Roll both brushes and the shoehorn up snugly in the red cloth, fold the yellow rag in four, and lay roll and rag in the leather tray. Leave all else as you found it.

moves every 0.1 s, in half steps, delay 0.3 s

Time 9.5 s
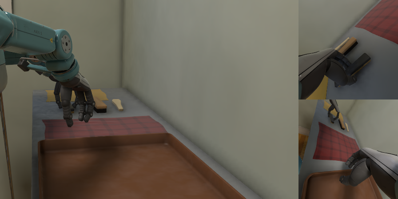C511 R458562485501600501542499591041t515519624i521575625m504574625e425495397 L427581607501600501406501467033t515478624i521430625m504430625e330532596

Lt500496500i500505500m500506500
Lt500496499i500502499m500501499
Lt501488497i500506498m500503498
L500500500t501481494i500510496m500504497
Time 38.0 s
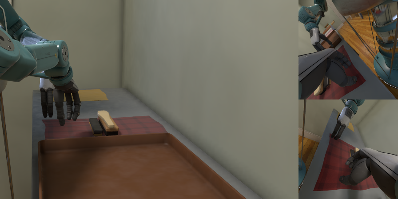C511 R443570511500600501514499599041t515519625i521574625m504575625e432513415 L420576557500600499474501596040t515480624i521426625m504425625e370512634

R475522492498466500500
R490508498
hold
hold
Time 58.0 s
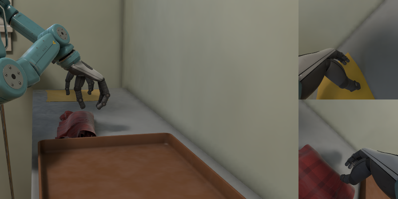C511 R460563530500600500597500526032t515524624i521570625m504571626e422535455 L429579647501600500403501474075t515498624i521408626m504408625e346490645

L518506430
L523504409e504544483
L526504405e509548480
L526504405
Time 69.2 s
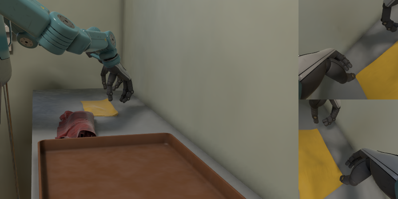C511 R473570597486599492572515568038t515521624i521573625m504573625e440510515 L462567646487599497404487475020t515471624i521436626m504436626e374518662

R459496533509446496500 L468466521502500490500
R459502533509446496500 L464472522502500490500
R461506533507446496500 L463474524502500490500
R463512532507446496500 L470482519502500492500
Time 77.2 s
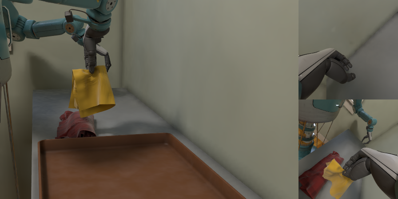C511 R462535521502600496473504596000t515538624i521553625m504554625e429478440 L451555654500600500403500474020t515471624i521436626m504436626e358512672

R511504367496498499500
R511504367
R509504374
R506502421
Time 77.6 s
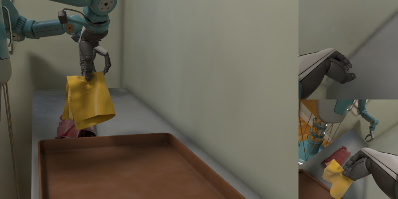C511 R464536493501600495472505596000t515538624i521553625m504554625e416473431 L451555654500600500403500474020t515471624i521436626m504436626e358512672

R502500469
R500500498
hold
hold
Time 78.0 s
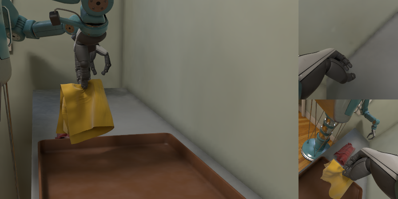C511 R465536472502600494472506596000t515538624i521553625m504554625e411470428 L451555654500600500403500474020t515471624i521436626m504436626e358512672

B500499500
B500493500
B500482500
B500469500
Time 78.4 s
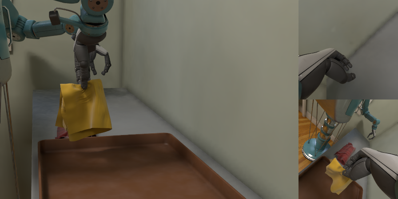C511 R465536472502600494472507596000t515538624i521553625m504554625e411470428 L451555654500600500403500474020t515471624i521436626m504436626e358512672

R501504494500500500500 B499456499
B499447499
B499441499
R500500498 B500439500
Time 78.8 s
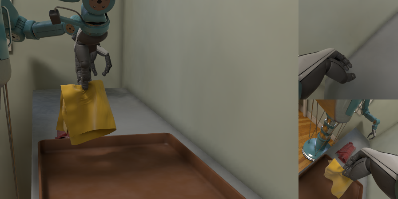C511 R468536463502600493472507596000t515538624i521553625m504554625e414470416 L453555645500600500403500474020t515471624i521436626m504436626e361512660

B500439500
B499444500
B499452499
B499462499
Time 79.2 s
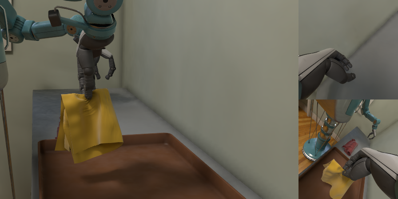C511 R474536437502600493472507596000t515538624i521553625m504554625e421470391 L460555619500600500403500475020t515471624i521436626m504436626e368512635

B500474500
B500487500
hold
hold
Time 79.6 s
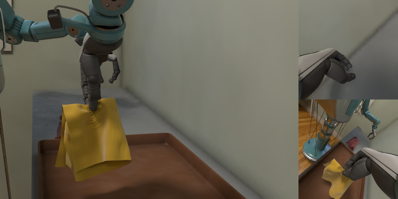C511 R479537417502600494472507596000t515538624i521553625m504554625e425470373 L465555599500600500403500475020t515471624i521436626m504436626e373512618

hold
L500500498
hold
hold
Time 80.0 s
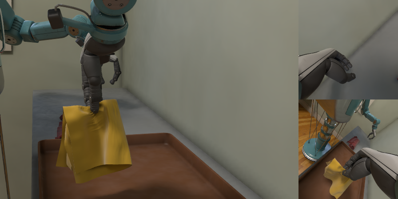C511 R479536416502600493472507596000t515538624i521553625m504554625e425470373 L465555598500600500403500475020t515471624i521436626m504436626e373512617

hold
hold
hold
hold
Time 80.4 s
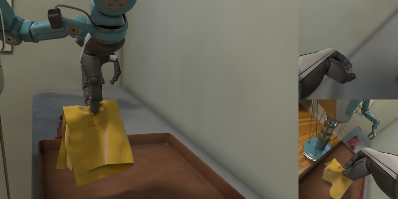C511 R479536416502600493472507596000t515538624i521553625m504554625e425470373 L466555598500600500403500475020t515471624i521436626m504436626e373512617

hold
hold
hold
hold
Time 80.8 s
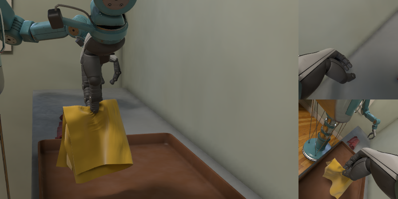C511 R479536416502600493472507596000t515538624i521553625m504554625e425470373 L466555598500600500403500475020t515471624i521436626m504436626e373512617

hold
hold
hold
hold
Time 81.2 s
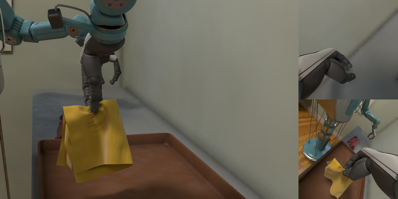C511 R479536416502600493472507596000t515538624i521553625m504554625e425470373 L466555598500600500403500475020t515471624i521436626m504436626e373512617

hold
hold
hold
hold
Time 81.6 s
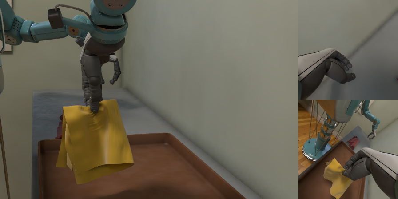C511 R479536416502600493472507596000t515538624i521553625m504554625e425470373 L466555598500600500403500475020t515471624i521436626m504436626e373512617

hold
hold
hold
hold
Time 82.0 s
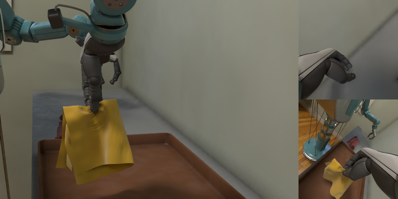C511 R479536416502600493472507596000t515538624i521553625m504554625e425470373 L466555598500600500403500475020t515471624i521436626m504436626e373512617

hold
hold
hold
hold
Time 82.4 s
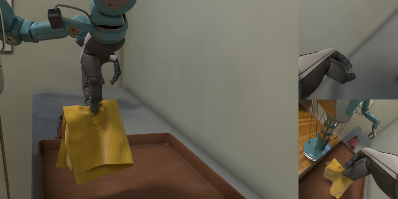C511 R479536416502600493472507596000t515538624i521553625m504554625e425470373 L466555598500600500403500475020t515471624i521436626m504436626e373512617

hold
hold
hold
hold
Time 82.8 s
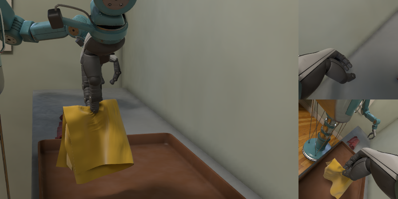C511 R479536416502600493472507596000t515538624i521553625m504554625e425470373 L466555598500600500403500475020t515471624i521436626m504436626e373512617

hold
R499526506
R499552512498500500500
R498566514
R498564516496498499500
R491560529494498499500
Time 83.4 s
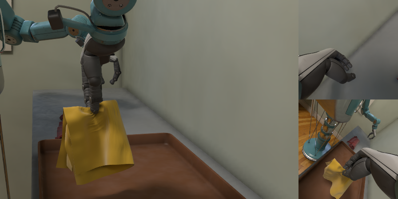C511 R479540417502600493472507596000t515538624i521553625m504554625e426471373 L466555598500600500403500475020t515471624i521436626m504436626e373512617

R487554544493500496500
R485550552491500496500
R484550556490500498500
R484550556490500498500
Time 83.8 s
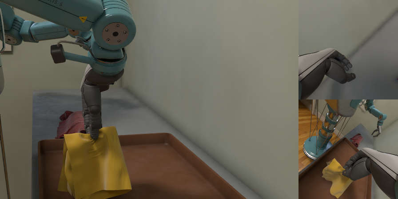C511 R478553422503599490472510595000t515538624i521553625m504554625e430476375 L466555598500600500403500475020t515471624i521436626m504436626e373512617

R484550556490500498500
R481546557491500496500
R483544560491500496500
R480542561490500498500
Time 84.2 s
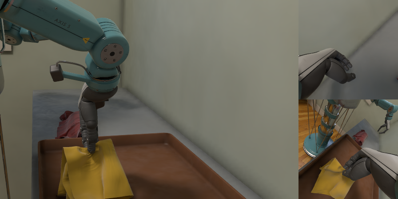C511 R475564433505598483472518594000t515538624i521553625m504554625e434482379 L466555598500600500403500475020t515471624i521436626m504436626e373512617

R482540562490500498500e532528535
R480534563491500496500
R481528567491500496500
R478522571490500498500
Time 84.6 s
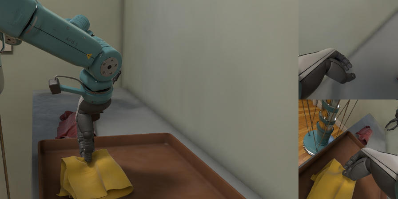C511 R471574446507597475472526593000t515538624i521553625m504554625e440489386 L466555598500600500403500475020t515471624i521436626m504436626e373512617

R479516567490500498500
R487510542t501511496i499494497m500498499
R496504517t500499499i500505500m500506500
R497498512510500502500t500491500i500512500m500511500
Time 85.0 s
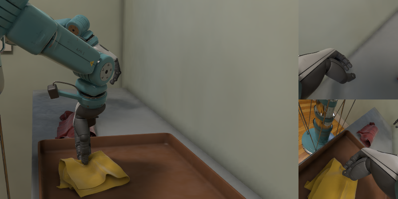C511 R467578459509595469473532591000t515538624i521553625m504554625e446495395 L466555598500600500403500475020t515471624i521436626m504436626e373512617

R495490519519500505500t500489501i500513501m500511501
R495470521523500506500
R494456517521500507500i500504501
R498466510513500505500
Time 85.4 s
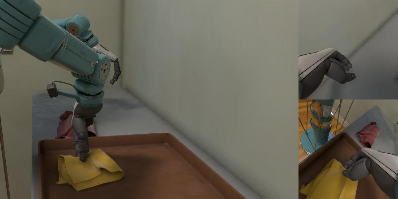C511 R466579464508595471473530592010t515535623i521559625m504561625e446497396 L466555598500600500403500475020t515471624i521436626m504436626e373512617

R500486502506500501500i500499500
hold
hold
R498474510502516499500t500498500i500502500m500502500
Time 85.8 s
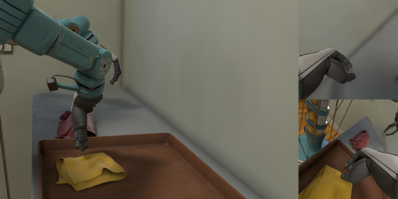C511 R464572467505598483472518594023t515528624i521566626m504566626e445494393 L466555598500600500403500475020t515471624i521436626m504436626e373512617

R497450522502532499500t500493500i500508500m500508500
R495444538505540497500t500487500i500513500m500513500
R492454549505540497500t500483500i500517500m500516500
R490466557505540497500t500482500i500518500m500518500
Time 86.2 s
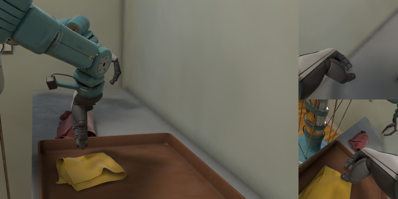C511 R464569469504599484479516596025t515527624i521566626m504567626e444493391 L466555598500600500403500475020t515471624i521436626m504436626e373512617

R488472563504540499500t500481500i500518500m500518500
R487478567506540500500t500482500i500518500m500518500
R487484569507542498500t500482498i500514499m500518499
R487488567505542497500i500510498
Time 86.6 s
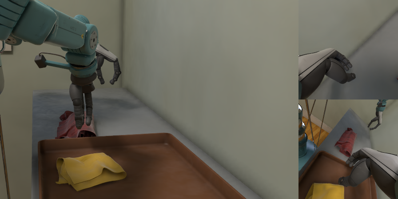C511 R462560479502599486508514599062t515509625i521586626m504586626e446495394 L466555598500600500403500475020t515471624i521436626m504436626e373512617

R487490567505540497500i500505498e516542560
R487492569505540497500
R487496569505540497500
R487498569505540497500
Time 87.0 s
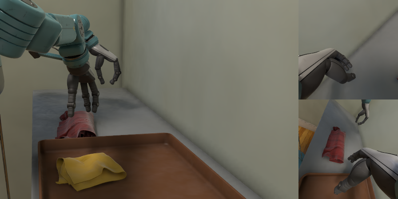C511 R459556495500599490539509591096t515489623i521601626m504606625e449504405 L466555598500600500403500475020t515471624i521436626m504436626e373512617

R487500569505540497500
R487504569505540497500
R487506569505540497500
R485508568505540497500
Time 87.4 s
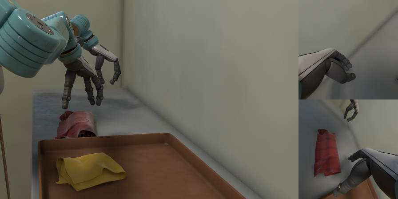C511 R457556510499600493564506577096t515488623i521601626m504606625e449514421 L466555598500600500403500475020t515471624i521436626m504436626e373513617

R487510569505540497500e479528592
R487514567505540497500
R488518565505540495500
R487528559505540497500
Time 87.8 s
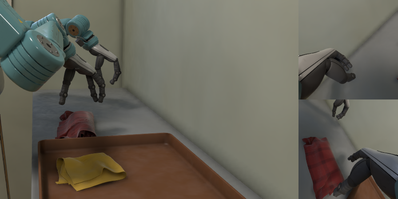C511 R454557522499600497582503558096t515488623i521601626m504606625e446522440 L466555598500600500403500475020t515471624i521436626m504436626e373512617

R489534551505536497500
R493524529503522497500
R498508510500508498500
hold
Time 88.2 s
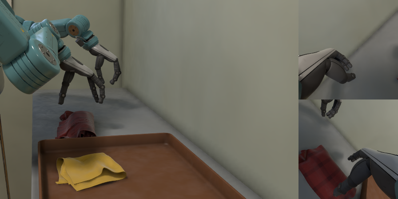C511 R452562535500600500595500532096t515488623i521601626m504606625e438526457 L466555598500600500403500475020t515471624i521436626m504436626e373512617

hold
R500500500
hold
hold
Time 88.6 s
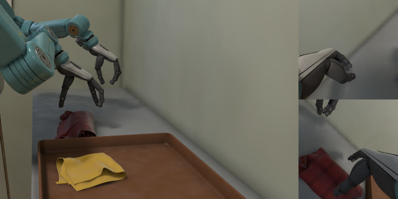C511 R451564538502600500597498526096t515488623i521601626m504606625e436527459 L466555598500600500403500475020t515471624i521436626m504436626e373512617

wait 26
R497530497500506500500
R495558497500512500500e482512498
R495572497
R499566498t500502501i500502499m500497500
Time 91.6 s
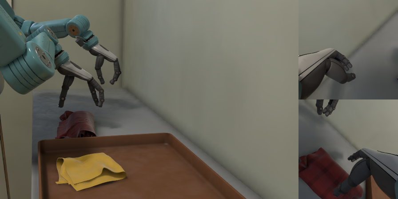C511 R451568537501600500597499523096t515488623i521601626m504606625e435527459 L466555598500600500403500475020t515471624i521436626m504436626e373512617

R499550498
R498530500
R500512500
R500504500i500504499
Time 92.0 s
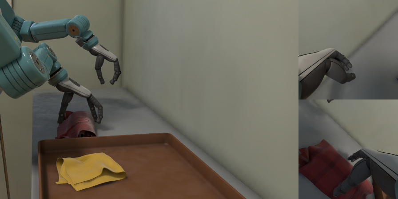C511 R450579537502600500598498521096t515489623i521600626m504604625e432530458 L466555598500600500403500475020t515471624i521436626m504436626e373512617

hold
R500500500t500503500i500502499m500496500
Rt500508501i500494500m500491501
Rt500513500i500489500m500487500
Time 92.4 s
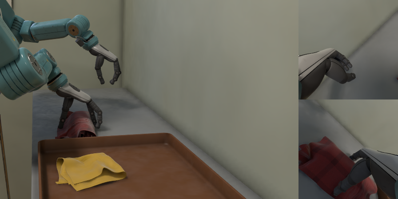C511 R450581537502600500598498521096t515490624i521601626m504604625e431530458 L466555598500600500403500475020t515471624i521436626m504436626e373512617

Rt500513500i500489500m500488500
Rt500511500i500490500m500488500
Rt500512500i500489500m500488500
Rt500507500i500490500m500495500
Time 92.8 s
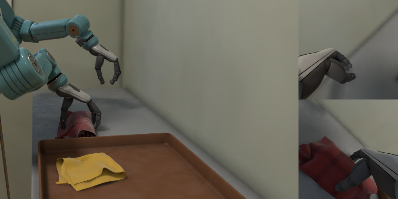C511 R450581537502600500598498521075t515502624i521592626m504592625e431530458 L466555598500600500403500475020t515471624i521436626m504436626e373512617

Rt500502500i500496500m500500499
Rt500513500i500496500m500497499
Rt501523499i500489500m500494499
R500494500t502531497i500483499m500490499
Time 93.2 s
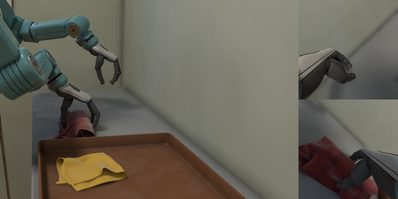C511 R450581537502600500598498521069t515503624i521587626m504586625e431530458 L466555598500600500403500475020t515471624i521436626m504436626e373512617

R500466500
R500440500e518488502
R500450500
R500478500t501519496i500486498m500488499
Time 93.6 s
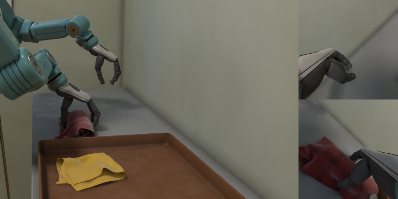C511 R450576537502600500598498521058t515511625i521583626m504585625e432530458 L466555598500600500403500475020t515471624i521436626m504436626e373512617

R500498500t500506499i500492499m500490500
Rt499499501i500497499
Rt499495502m500496500
Rt499495502i500501501m500497501
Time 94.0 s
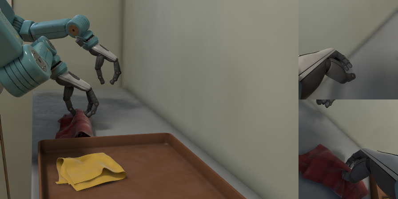C511 R450572537502600500598498521016t517537621i521565624m504571624e434528459 L466555598500600500403500475020t515471624i521436626m504436626e373512617

Rt499495502i500502501m500499501
Rm500499501
Ri500500501m500499500
hold
Rt500499500
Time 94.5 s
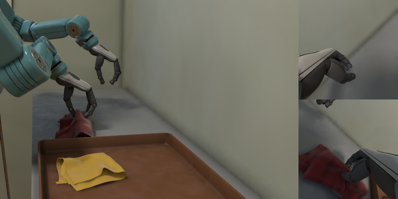C511 R450572537502600500598498521022t515530624i521567625m504566625e434528459 L466555598500600500403500475020t515471624i521436626m504436626e373512617

R506506501m500499500
R510512502
R508512502t500496501i500504500m500503501
Rt500489501i500511500m500511501
Rt500484500i500517500m500517500
